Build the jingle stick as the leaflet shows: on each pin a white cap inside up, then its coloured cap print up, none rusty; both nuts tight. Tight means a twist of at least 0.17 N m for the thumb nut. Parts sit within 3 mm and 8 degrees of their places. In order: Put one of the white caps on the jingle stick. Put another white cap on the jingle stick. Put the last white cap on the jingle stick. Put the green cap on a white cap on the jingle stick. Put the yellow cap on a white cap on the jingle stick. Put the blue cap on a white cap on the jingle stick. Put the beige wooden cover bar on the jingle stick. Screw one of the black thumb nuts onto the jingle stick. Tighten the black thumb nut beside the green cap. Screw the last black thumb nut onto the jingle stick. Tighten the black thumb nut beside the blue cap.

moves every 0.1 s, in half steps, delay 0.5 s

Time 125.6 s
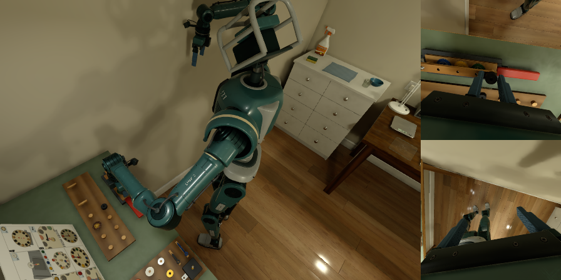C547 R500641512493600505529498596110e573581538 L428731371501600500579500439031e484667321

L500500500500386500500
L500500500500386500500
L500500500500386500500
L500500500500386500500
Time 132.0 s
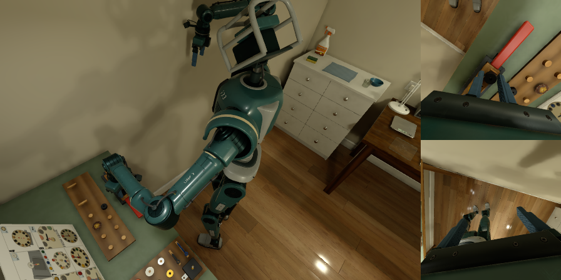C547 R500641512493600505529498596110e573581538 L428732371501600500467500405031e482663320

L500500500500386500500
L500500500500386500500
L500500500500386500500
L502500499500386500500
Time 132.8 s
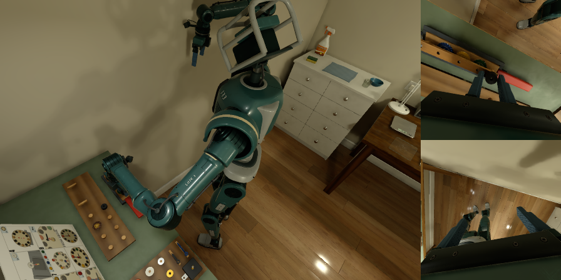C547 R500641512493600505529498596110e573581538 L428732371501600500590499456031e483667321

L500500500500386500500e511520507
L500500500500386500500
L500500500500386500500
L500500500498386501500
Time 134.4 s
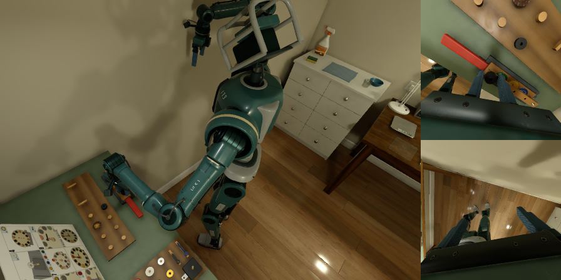C547 R500641512493600505529498596110e573581538 L429731371500600500401500516031e491684328

hold
hold
hold
L500500500500500500486
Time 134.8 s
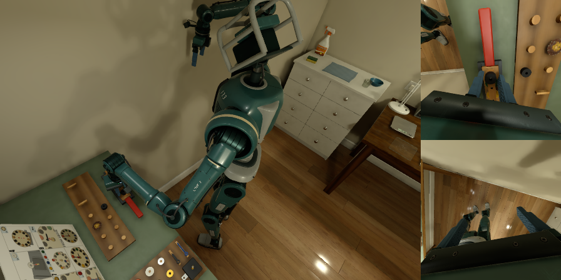C547 R500641512493600505529498596110e573581538 L429732371500600500421500439031e493689333

hold
hold
hold
L500500500500524500500
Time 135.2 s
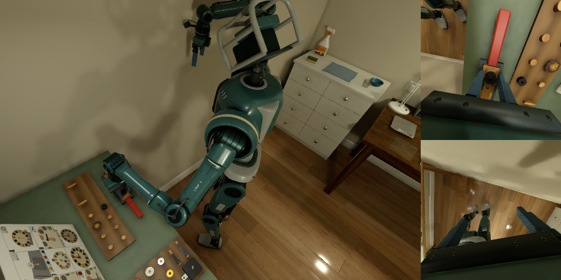C547 R500641512493600505529498596110e573581538 L429732371500600500428500430031e493690333

L500500500500568500500
L500500500500600500490
L500500500498612501500
L500500500498612501500
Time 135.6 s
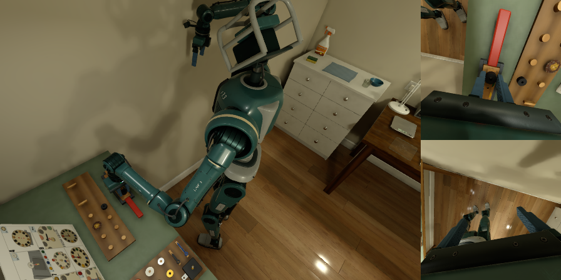C547 R500641512493600505529498596110e573581538 L429732371500600500428500430024e493690333

L500502500500614500500e492478484
L500502500499612498500
L500502500500612500500
L500502500500612500500
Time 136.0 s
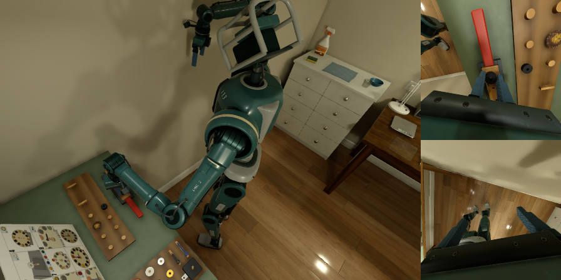C547 R500641512493600505529498596110e573581538 L429732371500600500401499485024e491685329

L500502500498612501500
L500502500498612501500
L500502500500612500500
L500502500499614498500
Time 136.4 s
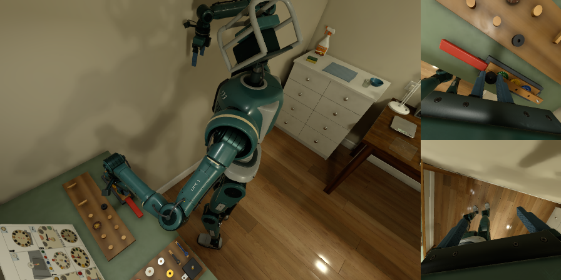C547 R500641512493600505529498596110e573581538 L429731371500600500422499563024e489679325

L500502500500612500500
L500502500500614500500
L500502500500614500500
L500502500498612501500
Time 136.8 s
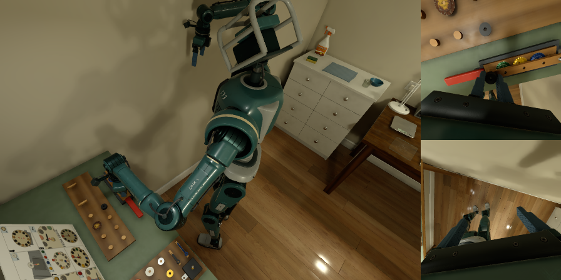C547 R500641512493600505529498596110e573581538 L429731371500600501493499600024e487674323

L500502500498612501500
L500502500500614500500
L499504498500614500500
L499504498500612500500
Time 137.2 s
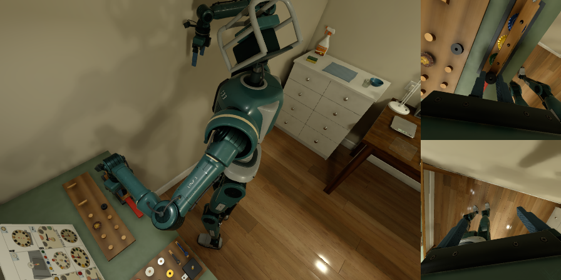C547 R500641512493600505529498596110e573581538 L428731371500600501568499573024e485671321

L499504498500612500500
L499504498500612500500
L499504498501612502500
L499504498501614502500
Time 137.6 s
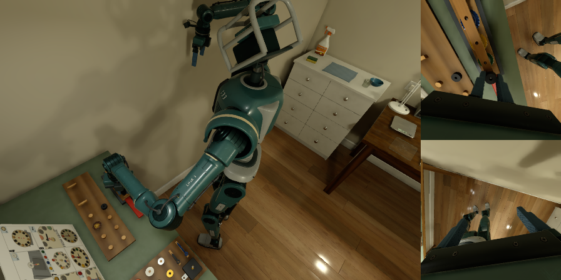C547 R500641512493600505529498596110e573581538 L429731371501600501599499510024e484668321

L497504500498612501500
L497504500498612501500
L497504500500614500500
L497504500500594500500
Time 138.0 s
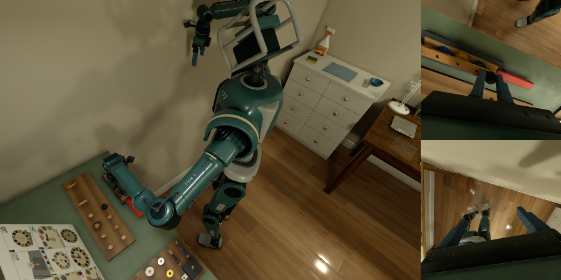C547 R500641512493600505529498596110e573581538 L429731371501600500568500427024e483665320

L497504500500558500500
L497504500500528500510
L497504500500510500507
hold
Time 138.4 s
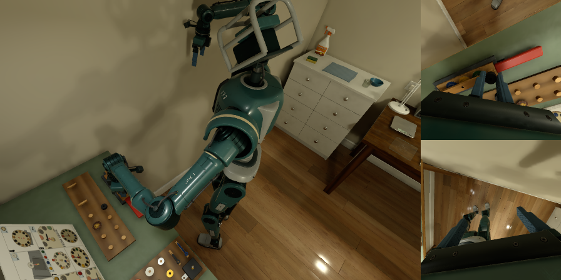C547 R500641512493600505529498596110e573581538 L428731371500600500493500400024e482663320

hold
L500498500500474500500
L500498500500430500500
L500500500500398500500e507516502
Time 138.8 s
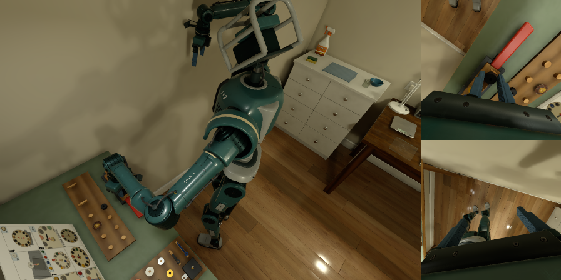C547 R500641512493600505529498596110e573581538 L428732371500600499465500406031e482663320

L501500502500388500500
L501500502500386500500
L500500500500388500500
L500500500500388500500
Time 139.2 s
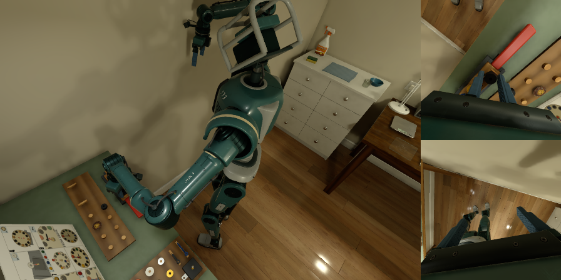C547 R500641512493600505529498596110e573581538 L428732371501600500487500401031e482663320

L500500500500386500500
L500500500500386500500
L500500500500386500500
L500500500500384500500
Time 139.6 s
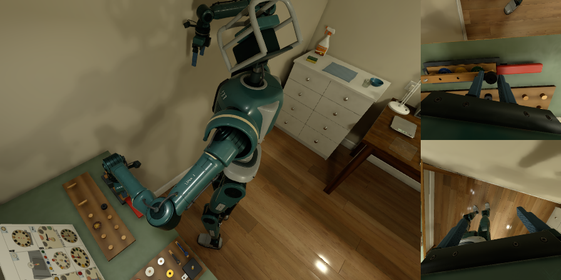C547 R500641512493600505529498596110e573581538 L428732371501600500564499423031e483666320

L501500502500386500500
L500500500500386500500
L500500500500388500500
L500500500500386500500
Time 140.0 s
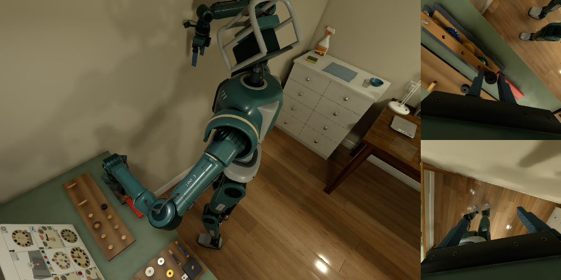C547 R500641512493600505529498596110e573581538 L428732371501600501600499496031e484668321

L500500500500384500500
L500500500500386500500
L501500502500386500500e510524510
L500500500500386500500
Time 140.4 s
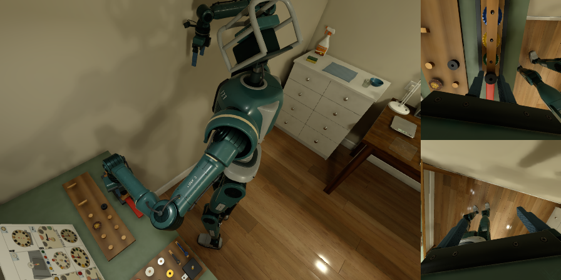C547 R500641512493600505529498596110e573581538 L428732371500600501571499571031e485671321

L502500499500386500500
L499500498500386500500
L500500500500386500500
L500500500500386500500
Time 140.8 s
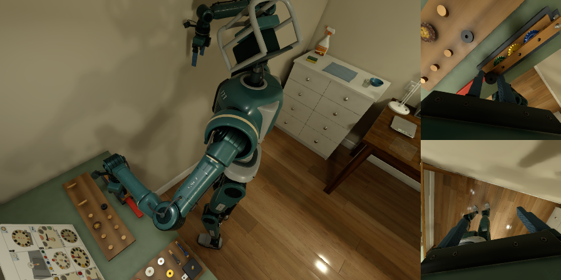C547 R500641512493600505529498596110e573581538 L429732371499600501495499600031e487675323

L500498500500386500500
L500500500500386500500
L500500500500386500500
L502500499500386500500e513534525
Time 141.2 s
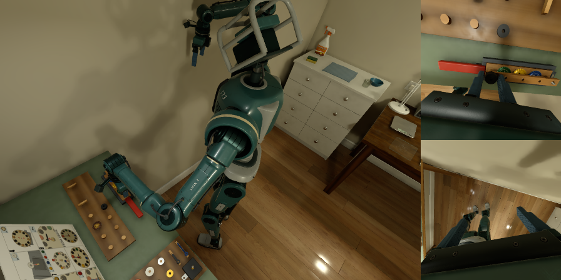C547 R500641512493600505529498596110e573581538 L429732371499600500422499563031e489679325

L500500500501386502500
L500502500500410500500
L500500500500454500500
hold
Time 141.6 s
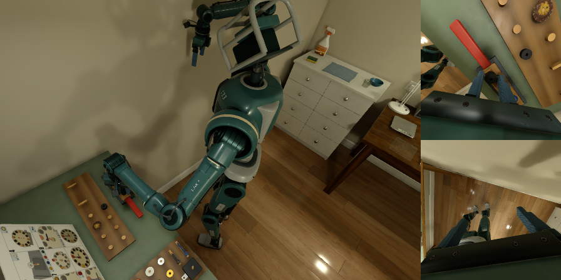C547 R500641512493600505529498596110e573581538 L429732371500600499401499486031e491684328

L502500499500498500500
hold
hold
L499500498500502500486
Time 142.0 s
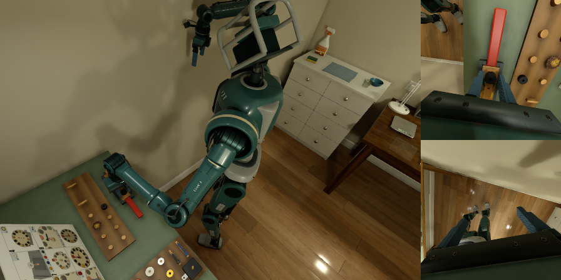C547 R500641512493600505529498596110e573581538 L429732371500600499427499431031e493690333

hold
hold
hold
L498500501500522500500
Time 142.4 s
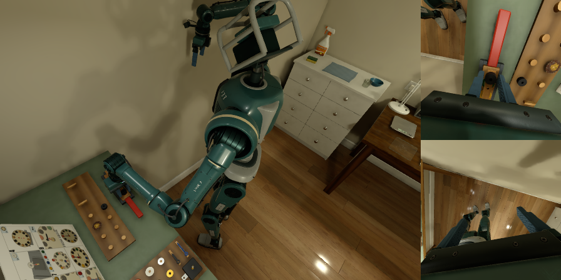C547 R500641512493600505529498596110e573581538 L429732371500600499428500431031e493690333

L498500501500564500500
L498500501500596500490
L498500501500606500500
L498500501500608500500
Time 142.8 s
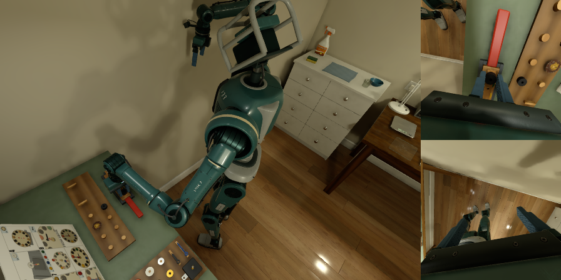C547 R500641512493600505529498596110e573581538 L429732371500600499427500431024e493689333

L500500500500608500500
L501500502500608500500
L501500502497606500500
L500500500497608500500
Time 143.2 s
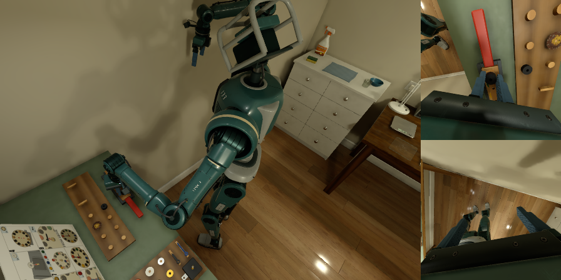C547 R500641512493600505529498596110e573581538 L429732371500600500401500483023e491685328

L500502500500608500500
L500502500500606500500
L500502500500606500500
L500502500500606500500
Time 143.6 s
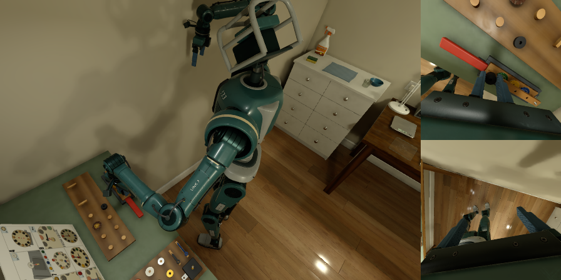C547 R500641512493600505529498596110e573581538 L429732371499600500418499558023e489679325

L502502499499608498500e495490497
L502502499500608500500
L500502497500606500500
L499502498498606501500
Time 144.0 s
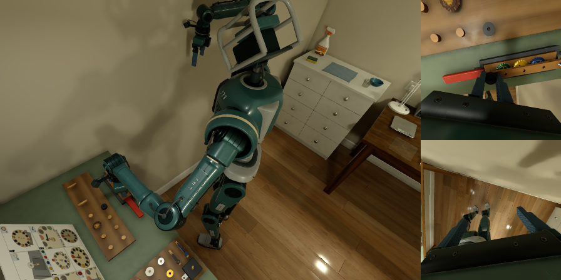C547 R500641512493600505529498596110e573581538 L428732371499600501482499598023e487674323

L499502498498606501500
L499502498500608500500
L500502497500608500500
L500502497498594501500
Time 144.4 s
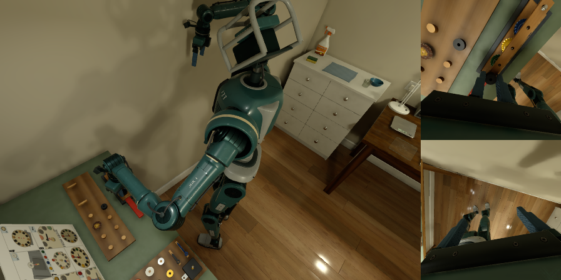C547 R500641512493600505529498596110e573581538 L429732371500600501558499582023e486672322

L499502498498572501500
L497502497498556501500
L497502497500550500500
L497502497500538500500
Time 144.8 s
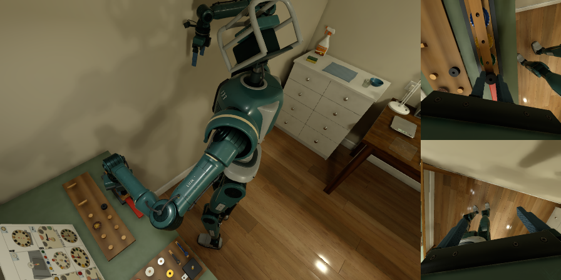C547 R500641512493600505529498596110e573581538 L429732371501600501598499518023e484669321

L497502497498522501500
hold
hold
L500500500500500500500
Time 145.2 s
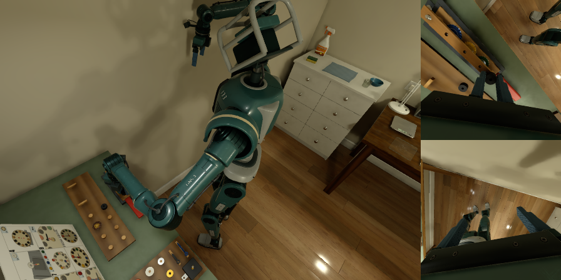C547 R500641512493600505529498596110e573581538 L429732371501600501597499474023e484667321

hold
hold
hold
L500500500500500500511
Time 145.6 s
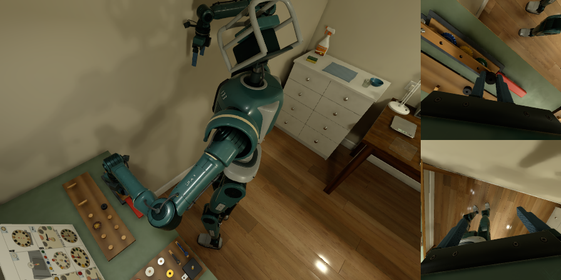C547 R500641512493600505529498596110e573581538 L429732371501600500594499465023e484667320

hold
hold
hold
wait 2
L499486498
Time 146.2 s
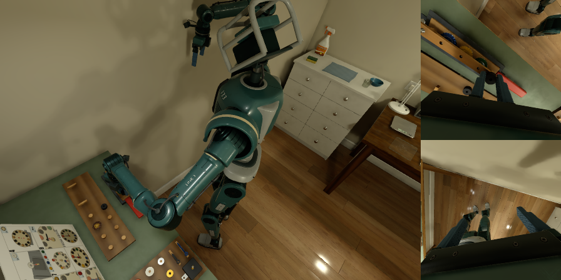C547 R500641512493600505529498596110e573581538 L429732371501600500594499465028e484667320

L497470497
L492460494500488500500
L485462491500476500504
L475474482500468500500
L466486474500464500500
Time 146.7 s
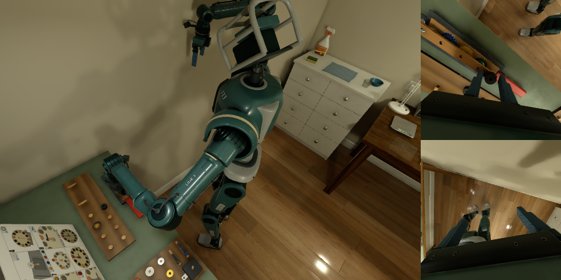C547 R500641512493600505529498596110e573581538 L429732371501600500594499465034e484667320

L462498472500464500500
L459506472500464500500
L459512472500464500500
L459516472498464501500
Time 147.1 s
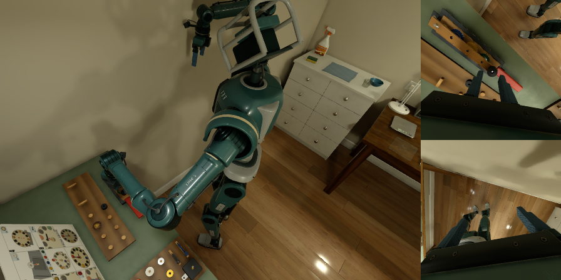C547 R500641512493600505529498596110e573581538 L426724369500600500597500476038e483664320

L464522475498464501500
L468528477498464501500
L475534482500466500500
L483538488501470502500
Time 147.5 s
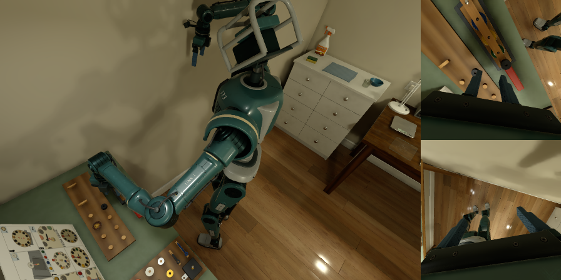C547 R500641512493600505529498596110e573581538 L418724363501600501600499503038e481665322

L493538495500478500500
L499532498498488501500
L500518500
hold
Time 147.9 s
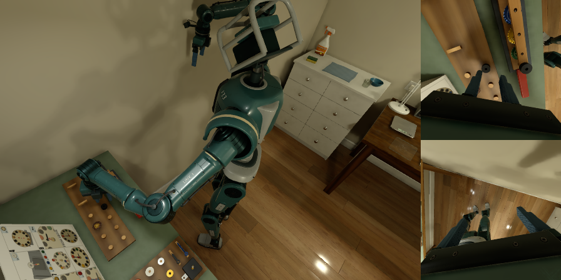C547 R500641512493600505529498596110e573581538 L411729358501600500596499529038e478667326

hold
L500500500
hold
hold
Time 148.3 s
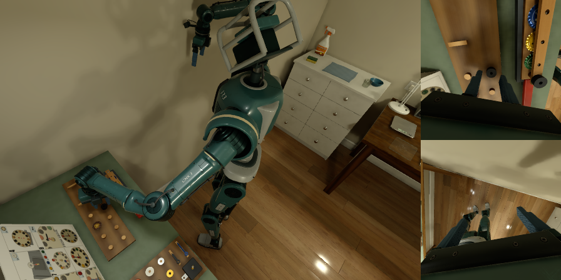C547 R500641512493600505529498596110e573581538 L410736357500600500591500542038e478670328

L500508503500500500496
L499514506
L501518504
L498518501
L500514500
L500506500
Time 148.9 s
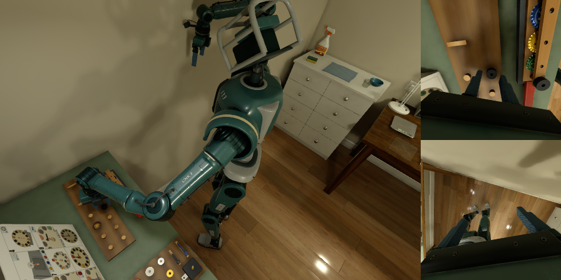C547 R500641512493600505529498596110e573581538 L410737357500600500591500542035e478670328

L500502500
L500500500500500500484
hold
hold
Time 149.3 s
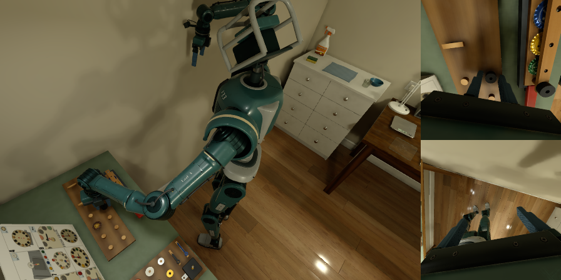C547 R500641512493600505529498596110e573581538 L409740358500600500591500542034e478671329

hold
hold
L500500500500500500492
hold
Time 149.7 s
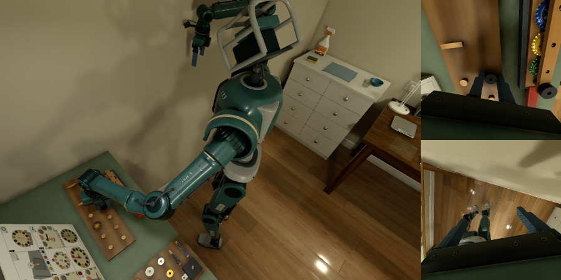C547 R500641512493600505529498596110e573581538 L410740358500600500591500542024e478671329

hold
L500482500
L500462500500498500500
L498444501500490500500
L499434506500478500500
L498432520500470500500
L496440537500464500500
L493460555502462499500
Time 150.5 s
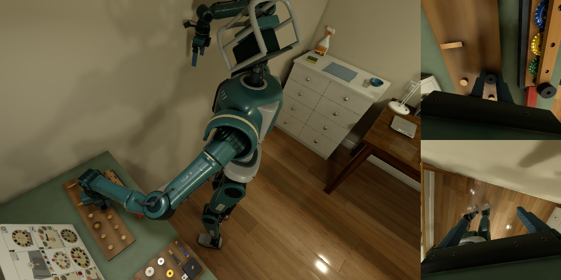C547 R500641512493600505529498596110e573581538 L410739358500600500591500542024e478671329

L492476566502462499500
L492490572500464500500
L491498574500464500500
L491500577500464500500
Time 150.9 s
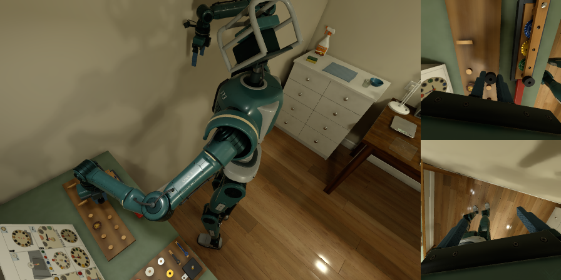C547 R500641512493600505529498596110e573581538 L409725360500600500583500556024e476666327

L491500577500462500500
L490504573501464502500
L492508566501468502500
L495516548500478500500
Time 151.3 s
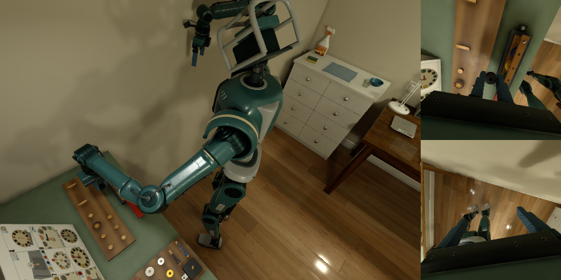C547 R500641512493600505529498596110e573581538 L408720374500600501564499577024e471668336

L497522531500490500500
L497516513
L500508503
hold
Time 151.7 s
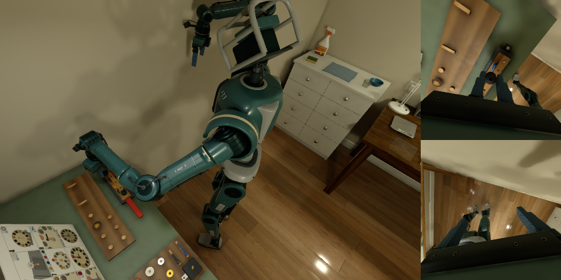C547 R500641512493600505529498596110e573581538 L406721390500600501542499591024e467671347

hold
hold
L494510505500498500500
L489522509
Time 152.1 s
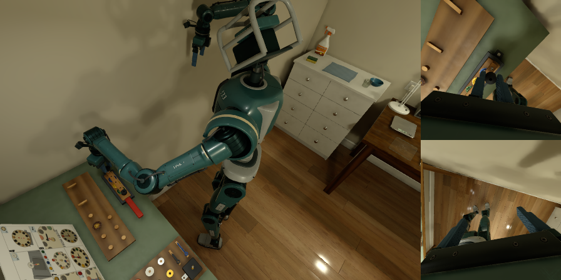C547 R500641512493600505529497596110e573581538 L405724396500600501535500594024e466672351

L492526506
L497524503
L500518500
L500512500
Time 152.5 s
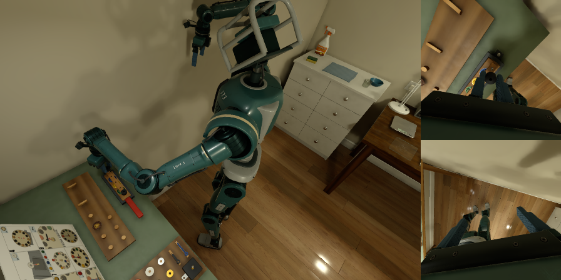C547 R500641512493600505529498596110e573581538 L405724396500600501535499594024e466672352

L499508498
L500508500
hold
hold
